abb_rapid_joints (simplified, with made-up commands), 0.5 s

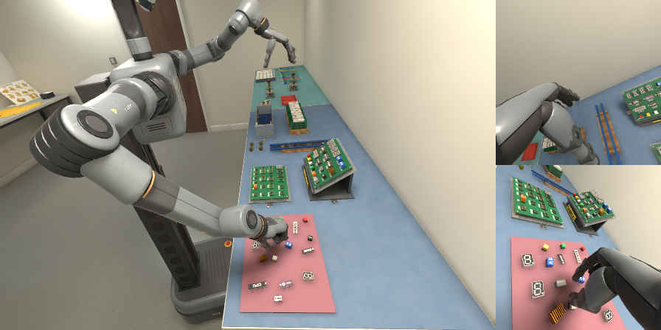R joints -56 94 -6 114 23 6 39, 320 -441 913, 0 0 -100, 89 45 0, 10, tips 16 28 123, 25 65 125, 6 44 74, -13 40 66. L joints 74 60 -45 123 65 -98 71, 552 94 1322, 0 0 -100, -100 0 0, 96, tips 17 13 122, 29 -106 123, 6 -107 125, -18 -107 121. Torso joints 803. Base. Camera 221 -877 1509, 11 82 -56, 97 -22 -12
T_ROB_R: MoveAbsJ [-56.1,93.7,-6.1,114.3,23.4,6.2,39.0], v10, fine, tool0;
T_ROB_R: g_MoveTo 10.0;
T_ROB_R: Set_thumb [16.4,27.8,123.4];
T_ROB_R: Set_index [25.2,65.1,124.8];
T_ROB_R: Set_middle [5.6,43.6,74.4];
T_ROB_R: Set_ring [-13.1,40.3,66.5];
T_ROB_L: MoveAbsJ [73.8,60.0,-45.3,122.9,65.5,-97.9,71.2], v10, fine, tool0;
T_ROB_L: g_MoveTo 96.0;
T_ROB_L: Set_thumb [16.9,12.7,122.0];
T_ROB_L: Set_index [29.1,-106.0,123.5];
T_ROB_L: Set_middle [5.6,-106.9,124.6];
T_ROB_L: Set_ring [-18.0,-107.0,121.0];
Set_torso [803.1];
Set_base [0.0,0.0,0.0];

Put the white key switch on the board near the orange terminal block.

T_ROB_R: MoveAbsJ [-40.5,97.9,-24.7,105.8,22.3,15.9,38.5], v150, fine, tool0;
T_ROB_R: g_MoveTo 10.4;
T_ROB_R: Set_thumb [16.5,27.8,123.4];
T_ROB_R: Set_index [25.2,65.0,124.8];
T_ROB_R: Set_middle [5.6,43.9,74.1];
T_ROB_R: Set_ring [-13.2,40.3,66.4];
T_ROB_L: MoveAbsJ [73.7,60.0,-45.3,122.8,65.5,-97.8,71.1], v10, fine, tool0;
